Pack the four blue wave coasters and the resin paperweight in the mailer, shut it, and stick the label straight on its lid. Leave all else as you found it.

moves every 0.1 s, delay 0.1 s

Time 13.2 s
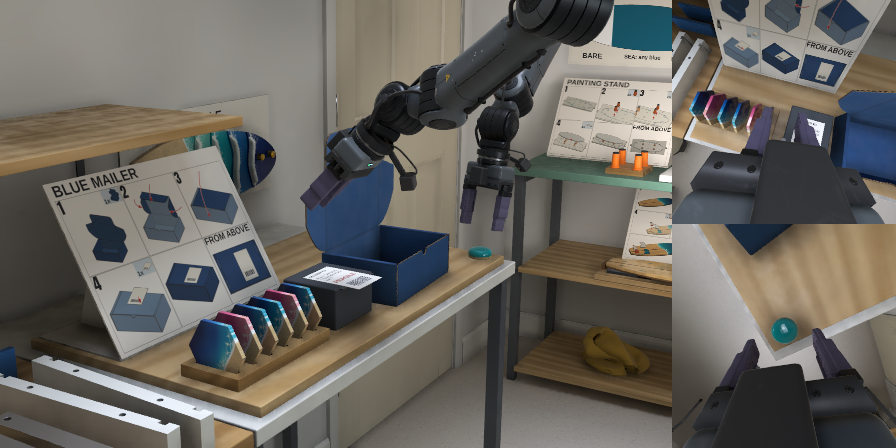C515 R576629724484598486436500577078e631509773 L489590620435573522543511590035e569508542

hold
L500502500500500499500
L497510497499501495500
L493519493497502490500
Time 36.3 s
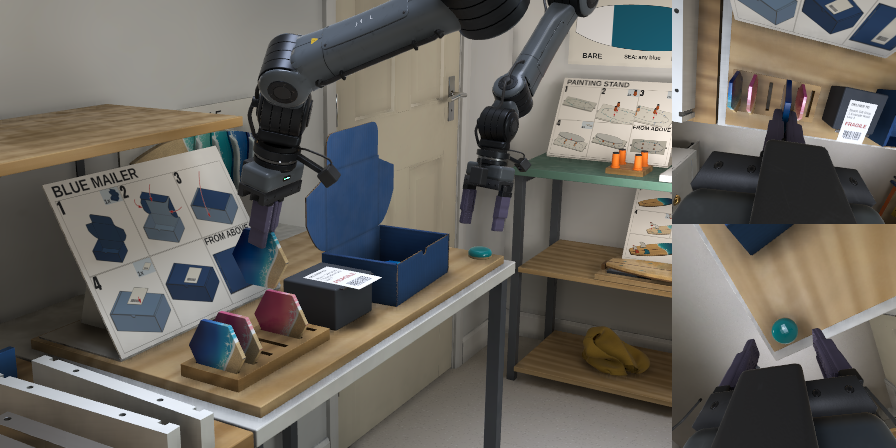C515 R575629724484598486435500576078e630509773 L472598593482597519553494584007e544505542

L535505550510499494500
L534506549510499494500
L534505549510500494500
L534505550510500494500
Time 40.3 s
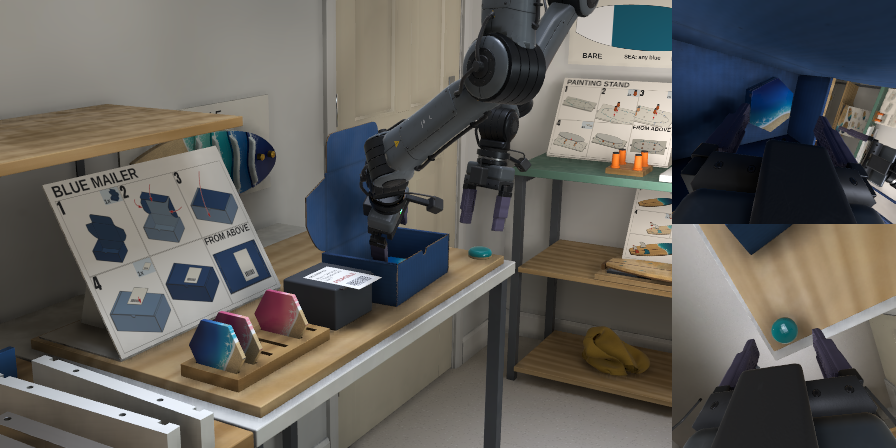C515 R576629724484598486435500576078e630509773 L526626685508576565540438568094e560533589

L494508490
L493501488
L495499491
hold
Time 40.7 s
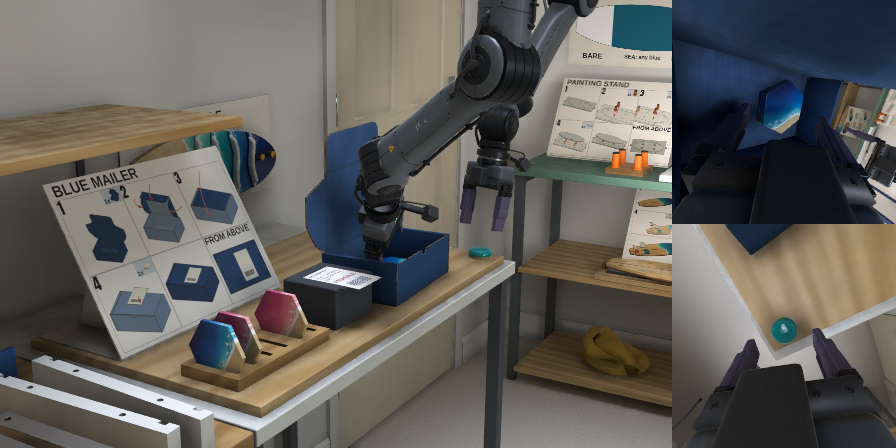C515 R576629724484598486435500576078e630509773 L523629681508576564540438568094e558533589

hold
hold
L498488495500500500494
L494475490500500500484
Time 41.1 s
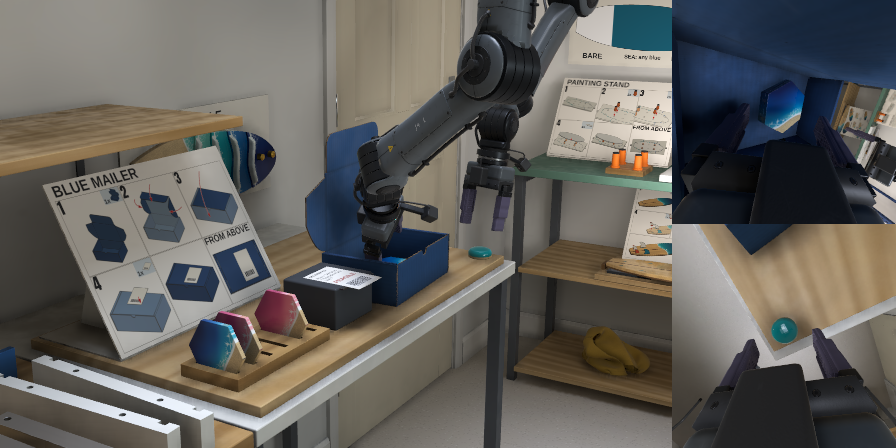C515 R576629724484598486435500576078e630509773 L523628680508576565539438568094e558533588

L490466481499500500500
L487463474498500501481
L483472462497500502500
L479484452495500503500
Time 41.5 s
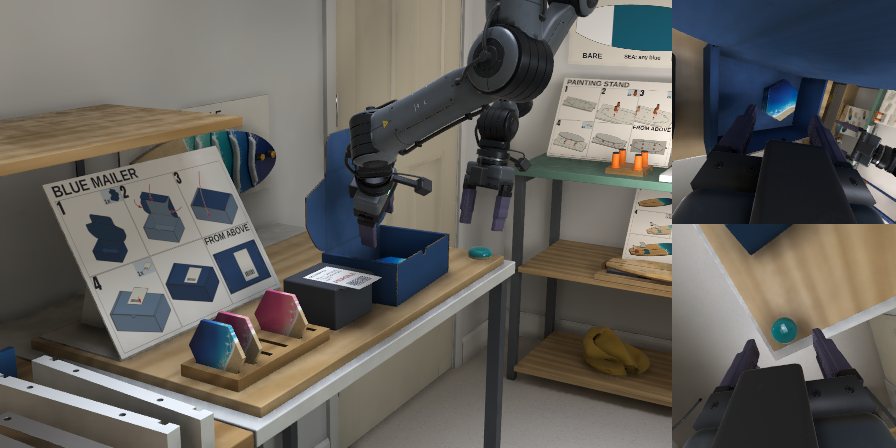C515 R576629724484598486435500576078e630509773 L518613671506578563540440570075e560530577

L476494447493501504500
L475500446492501505497
L474503447492501505500
L473503447492501505495
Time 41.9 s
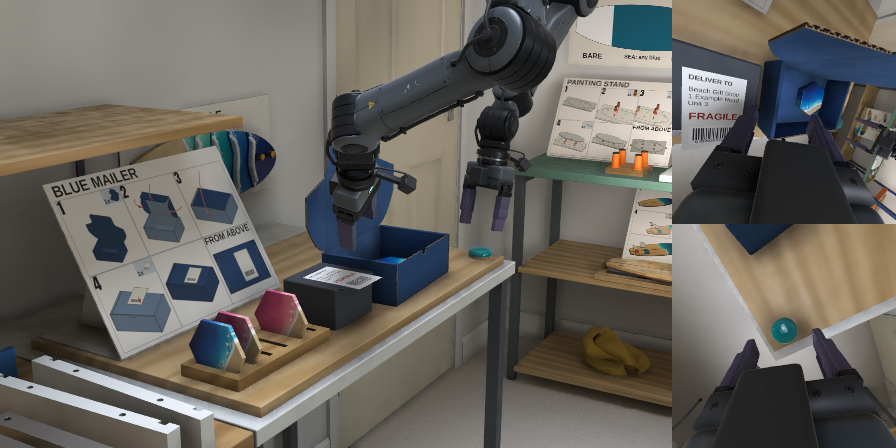C515 R576629724484598486435500576078e630509773 L507611647502584554544451575072e558524563

L470502448492500505500
L469502449492500505494
L468503450492501505500
L466503451492501504493
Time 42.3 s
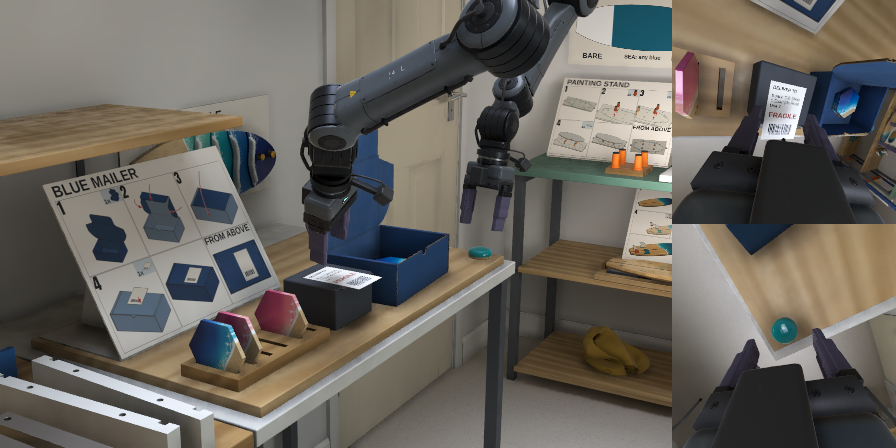C515 R576629724484598486435500576078e630509773 L494612624495590543548464580061e553518554

L466502451492501504500
L465501451492500505494
L466502451492500505500
L466502451492501505494
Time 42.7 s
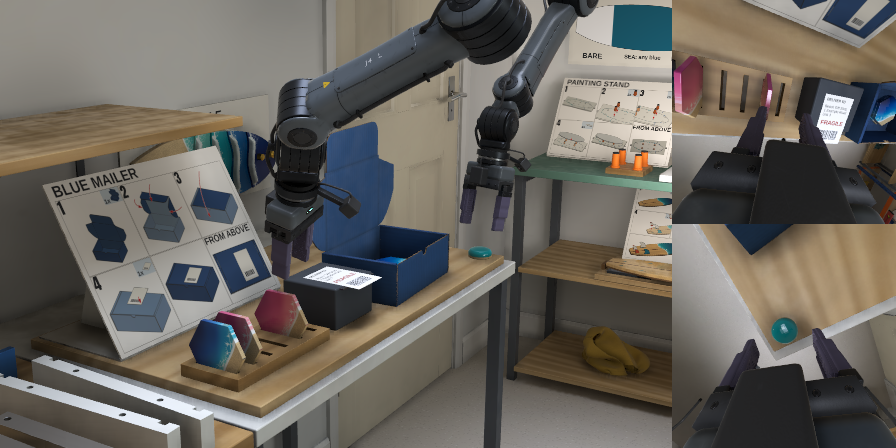C515 R576629724484598486435500576078e630509773 L479613602489594532551477583048e546513550

L465502451492501505500
L466502452492500505494
L469501455492500505500
L473501460493500504500
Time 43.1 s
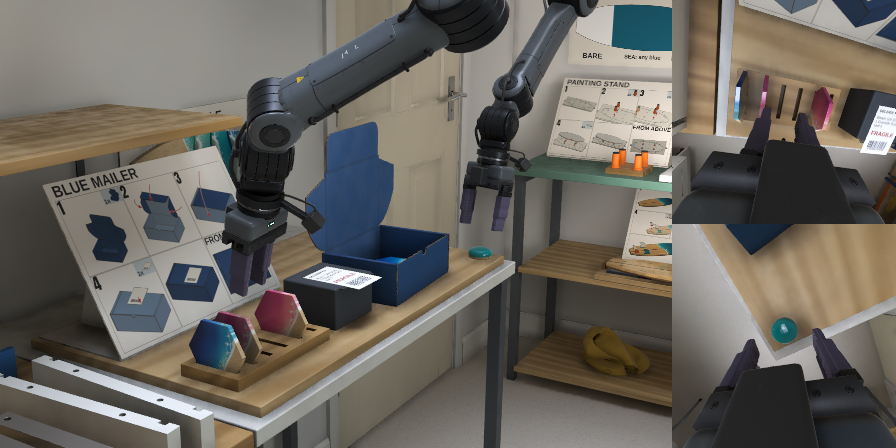C515 R576629724484598486435500576078e631509773 L464614580482596521553491584036e539509548

L479501470495500503500
L485500479496500502500
L493500489
L498500497499500501497
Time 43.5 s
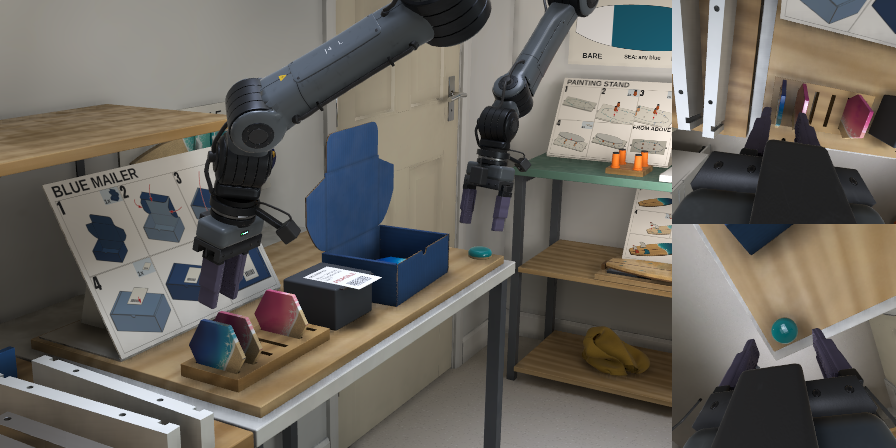C515 R576629724484598486435500576078e631509773 L455614568479597514554499584036e534508549

L500500500500500501497
L501500500500500500500
hold
L500500501
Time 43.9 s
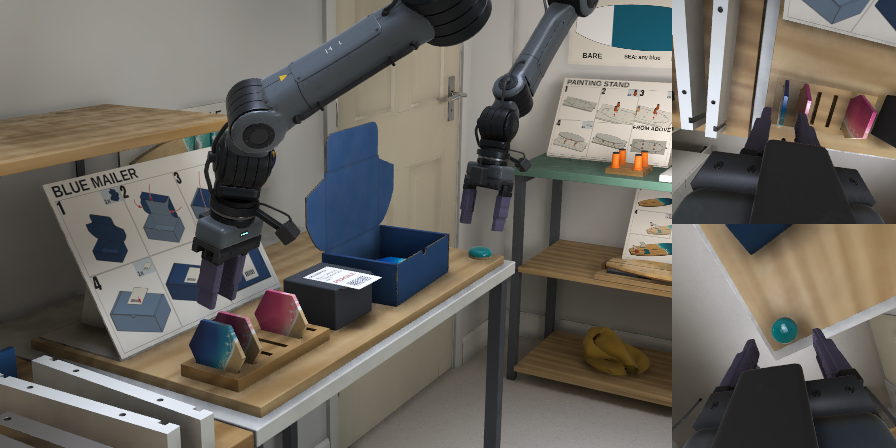C515 R576629724484598486435500576078e631509773 L455614568478597514554500584036e534507549

hold
hold
hold
L500509500
L500519500500500500491
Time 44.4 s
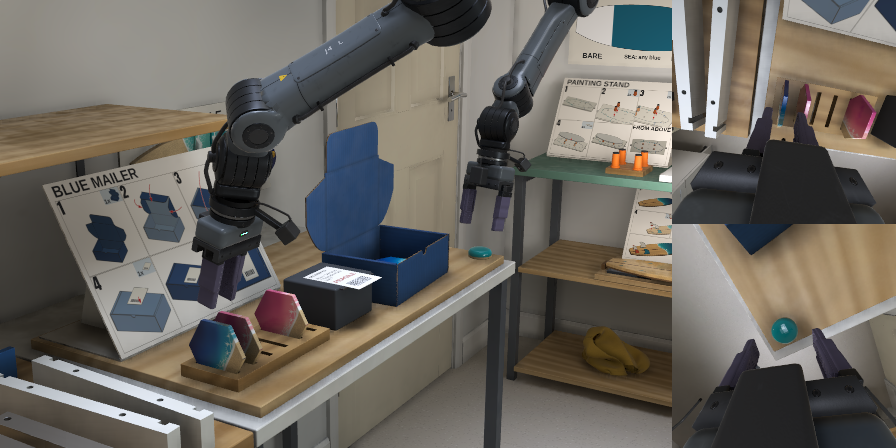C515 R576629724484598486435500576078e630509773 L455614568478597514554500584033e534507549

L500523501
L500523500500500500485
L500520499
L500516500
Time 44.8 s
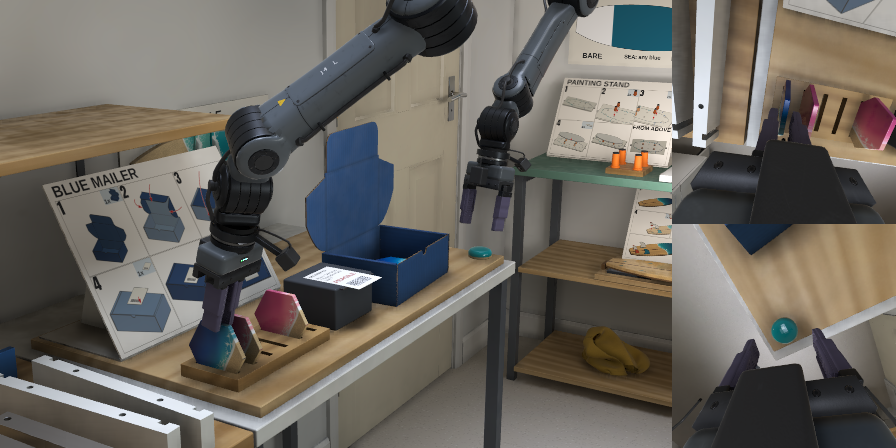C515 R576629724484598486435500576078e631509773 L455624568479597514554499584018e530511556

L500509500
hold
hold
L500500499499500500482
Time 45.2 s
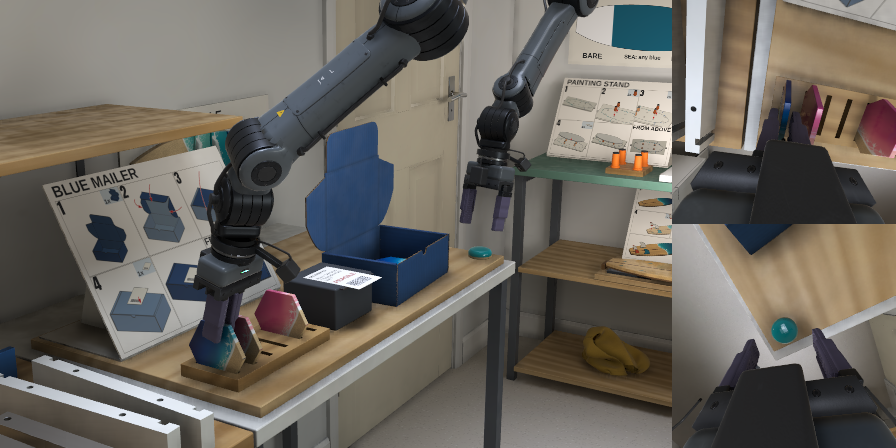C515 R576629724484598486435500576078e631509773 L455628568478597514554500584018e528513559

hold
hold
hold
hold
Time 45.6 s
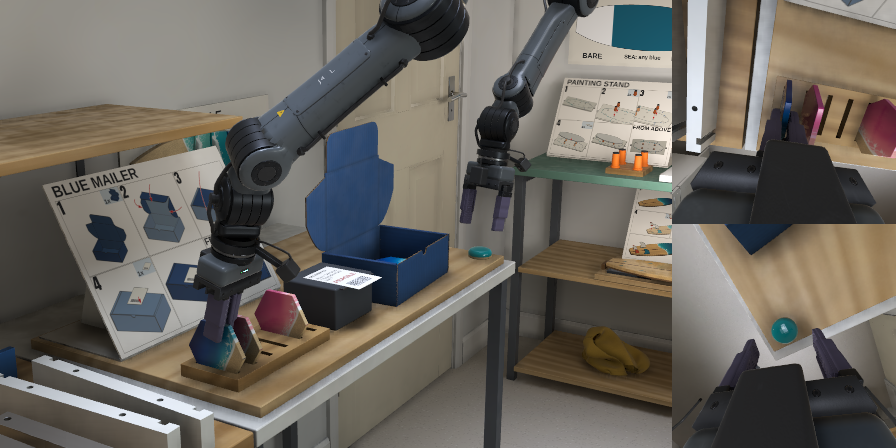C515 R576629724484598486435500576078e631509773 L455628568478597514554500584008e528513559

hold
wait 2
L500486500
L500471500
L500457499
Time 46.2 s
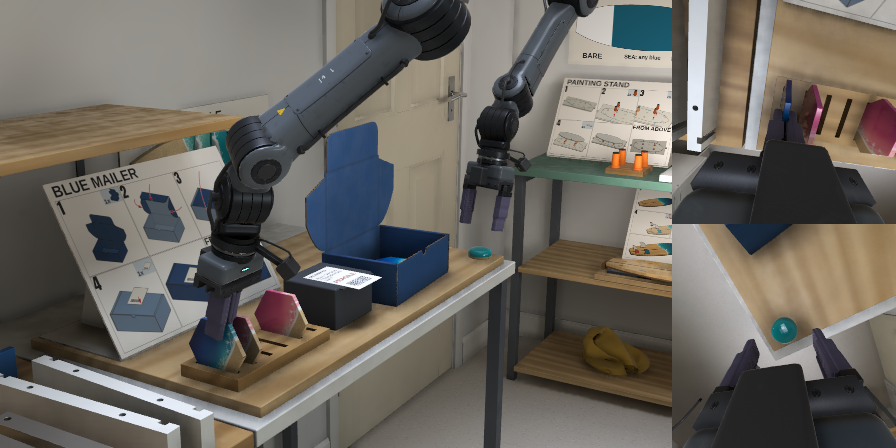C515 R576629724484598486435500576078e630509773 L455625568478597513554500584007e530512557

L501448503501500500500e513477467
L508448512503500499500
L516456524505500497500
L526476538507500496500
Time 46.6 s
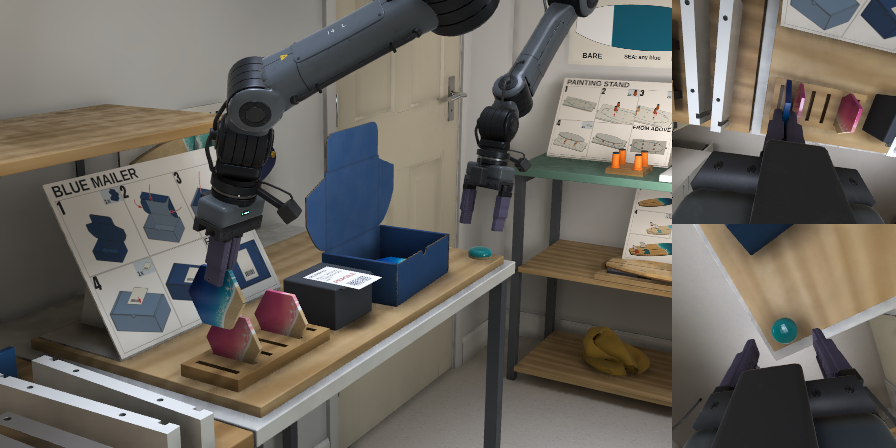C515 R575629724484598486435500576078e630509773 L457604570478597514554499584007e536503543

L533494548508500495500
L537503553509500494500
L536505553509499495500
L535505551509499495500
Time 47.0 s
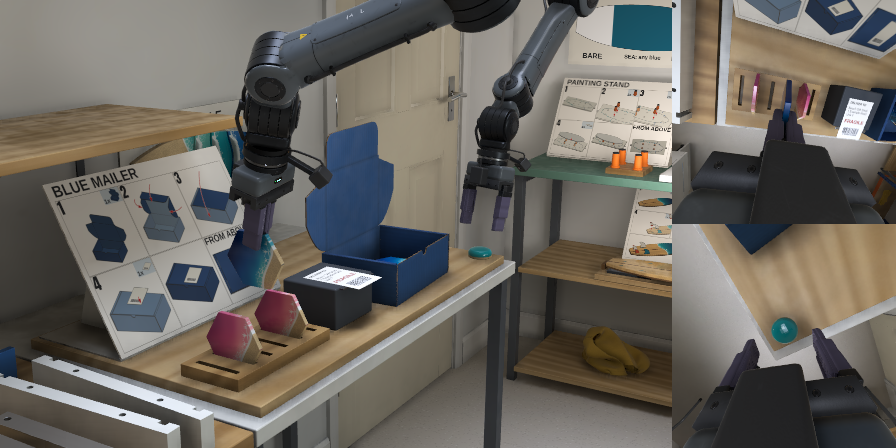C515 R576629724484598486435500576078e631509773 L470598589485596525553486584007e542503541

L536505551509500494500
L535505551509500495500
L536505551508499495500
L536504551508499495500
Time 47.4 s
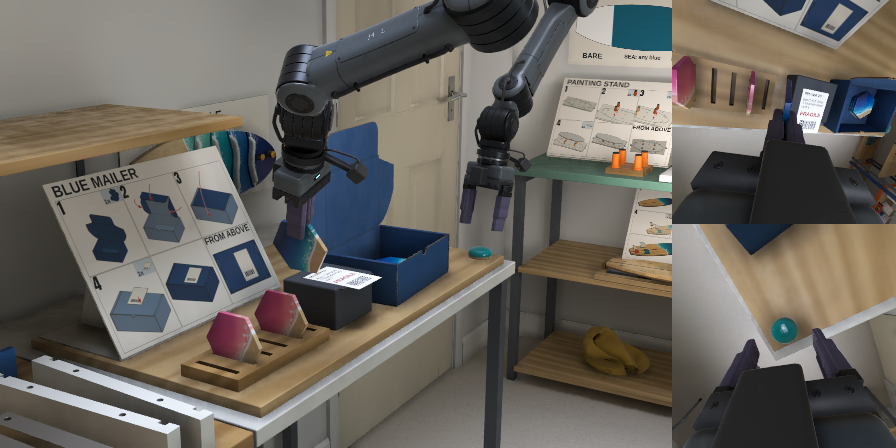C515 R576629724484598486435500576078e630509773 L486601612492592538550471581007e548510546

L534504552509499495500
L532504553509499495500
L530504554509500495500
L528504555509500495500
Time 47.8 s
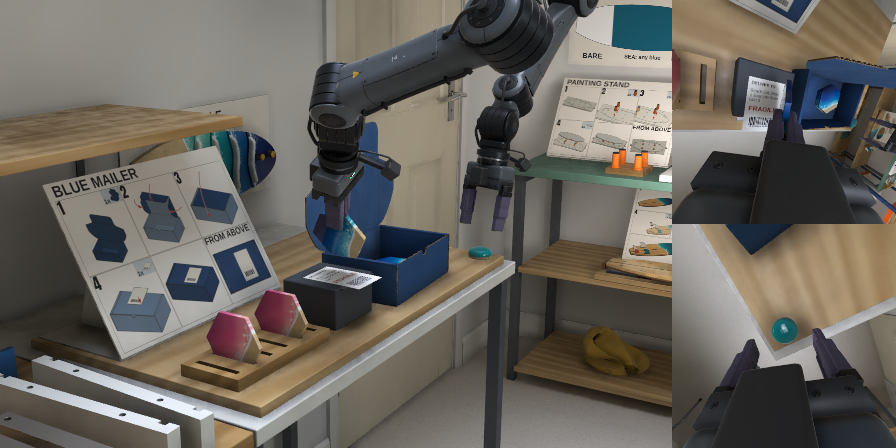C515 R576629724484598486435500576078e630509773 L501603636499587549546457578007e554518553

L526504555508499495500
L523503552507499495500
L520502547507500496500
L515501536506500497500
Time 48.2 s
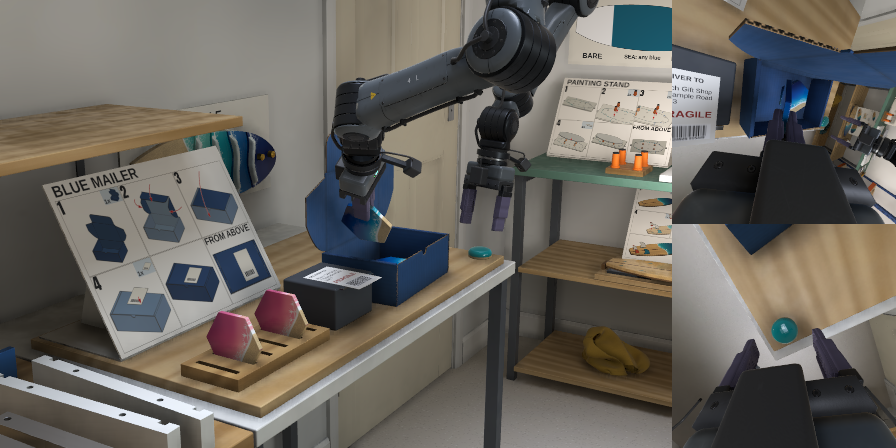C515 R576629724484598486435500576078e631509773 L513605660505580559542444572007e558526566

L510502524504500498500
L505501512502500499500
hold
hold
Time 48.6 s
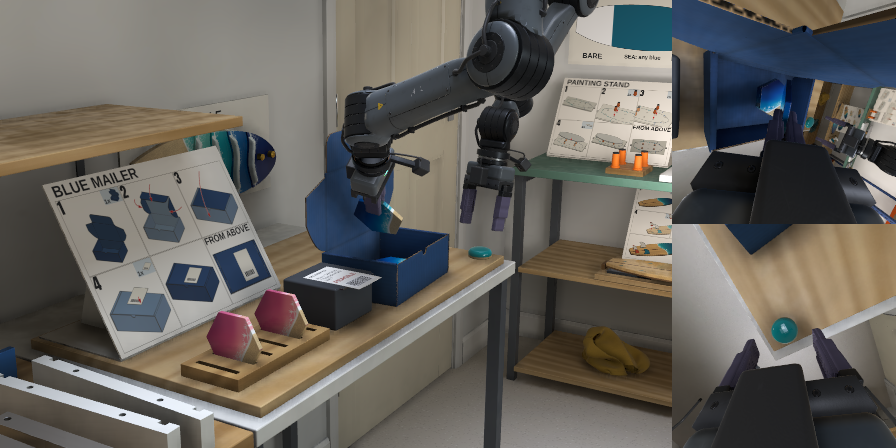C515 R576629724484598486435500576078e631509773 L518605672507576564540438568007e559529573

hold
hold
hold
L504509506
L508519513
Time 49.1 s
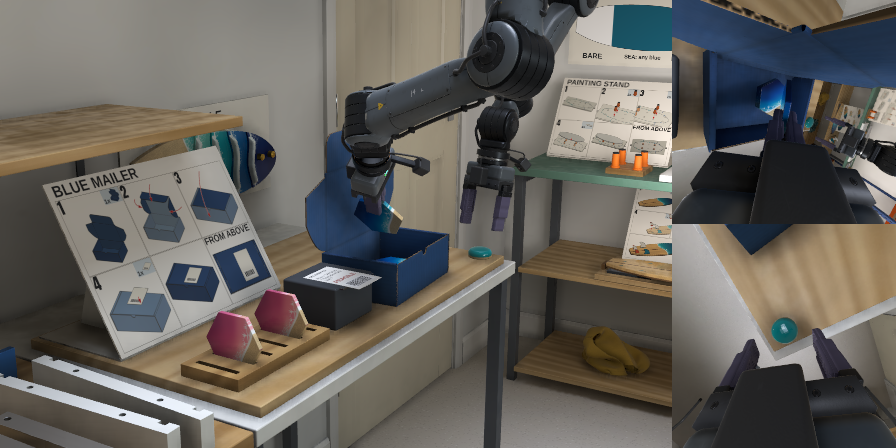C515 R576629724484598486435500576078e630509773 L518606672507576564540439568007e559529572

L512525520500499500500
L512526521
L511523518
L508519514
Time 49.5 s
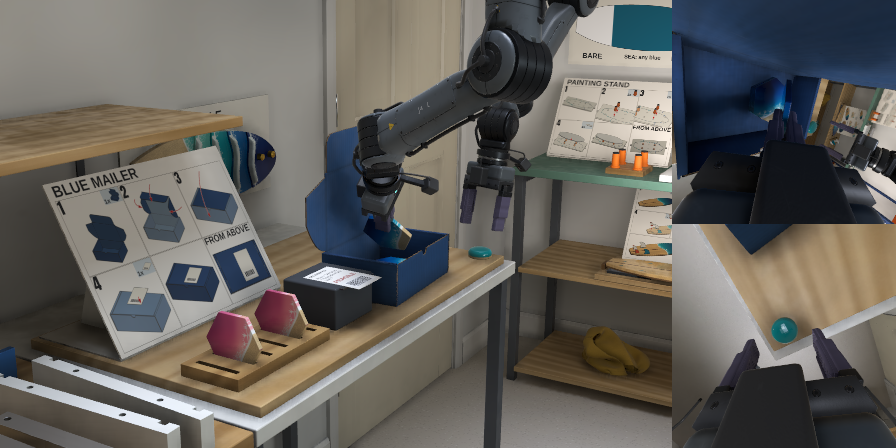C515 R576629724484598486435500576078e630509773 L523617680507576565539438568007e560532580

L506515511
L504513508500500500540
L503507504500500500540
L500502500500500500540
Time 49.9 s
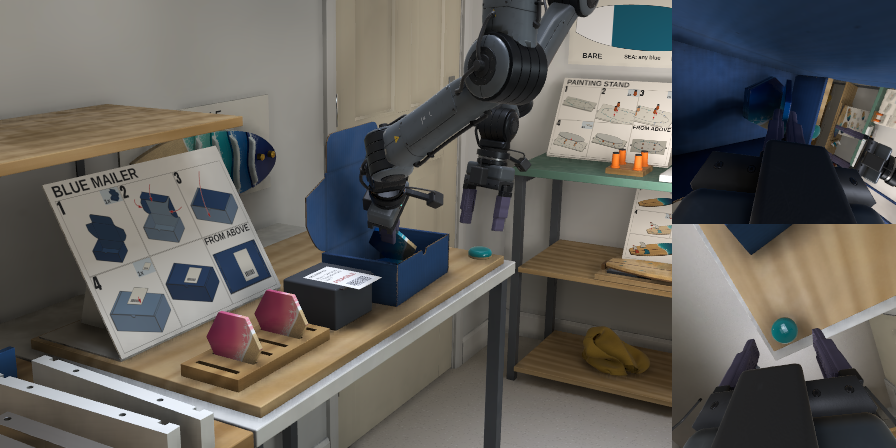C515 R576629724484598486435500576078e631509773 L526623685507576564539438568007e560533587

L500500499500500500540
L500500500500500500540
L500500500500500500540
L500500500500500500540
